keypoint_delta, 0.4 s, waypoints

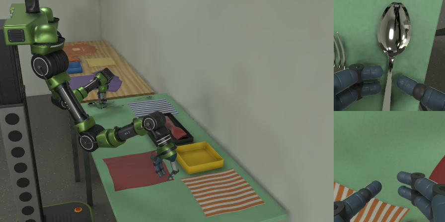R 22 870 1223, 0 100 0, -77 0 64, 22, tips 0 -20 145, 12 19 147, -12 19 147. L -425 1005 2235, -14 99 -7, -42 0 91, 17, tips 0 18 129, 12 -16 130, -12 -17 130. Base. Camera 1014, 1 43 90, 100 -3 0

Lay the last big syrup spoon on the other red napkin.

R500500500497500503503500497t500500500i500500500m500500500 L500501500504499491496499509t500495500i500505500m500505500
